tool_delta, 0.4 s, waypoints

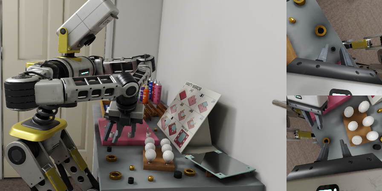R -33 309 934, 3 88 48, 100 0 -7, 36. L -99 379 1048, -27 88 -40, -83 0 55, 36. Base. Camera 430, 2 18 98, 100 -8 0

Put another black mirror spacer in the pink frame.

R500500500 L484500528500500501500 B500500500
